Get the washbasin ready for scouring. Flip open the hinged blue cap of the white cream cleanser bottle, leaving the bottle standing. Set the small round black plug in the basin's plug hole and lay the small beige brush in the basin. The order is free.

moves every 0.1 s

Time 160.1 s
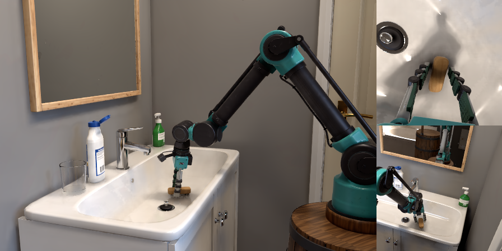C509 R485627595487597519487479597050

R500495499
R501489500
R501480500
R501466500
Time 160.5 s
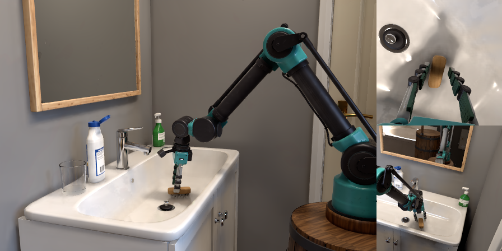C509 R485620595487597519487479597050

R502454499
R503448499
R504447500
R505446499
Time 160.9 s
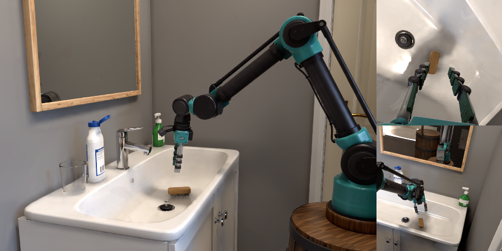C509 R486598595487597519487479597050

R507447498
R512448497
R517454495
R523466493
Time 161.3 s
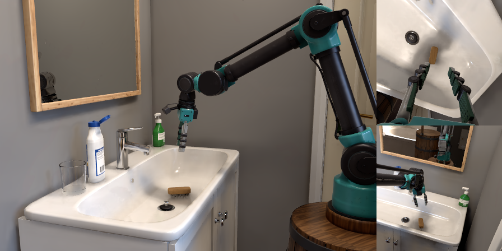C509 R491578593487597519487479597050

R523480492
R518494494
R512501496
hold
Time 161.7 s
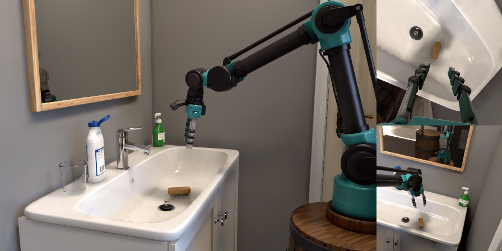C509 R498576591486597519487479597050

R502500499
hold
hold
hold
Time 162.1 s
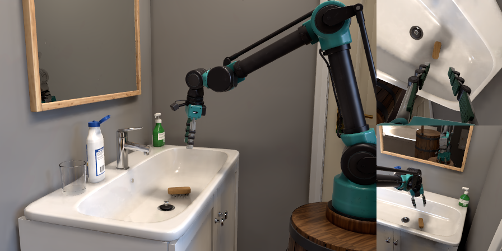C509 R498576591487597519487479597050

hold
hold
hold
hold
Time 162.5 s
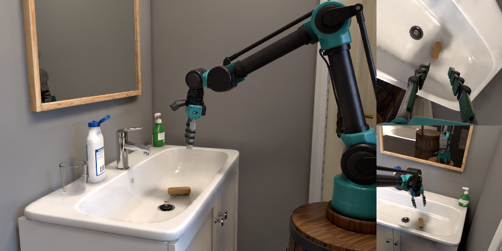C509 R498576591487597519487479597050

hold
hold
hold
hold
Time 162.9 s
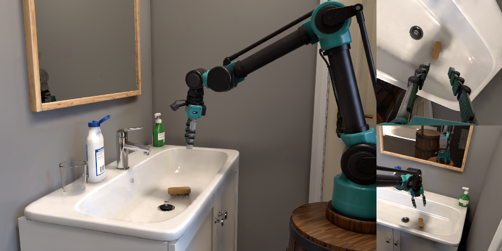C509 R498576591487597519487479597050

done
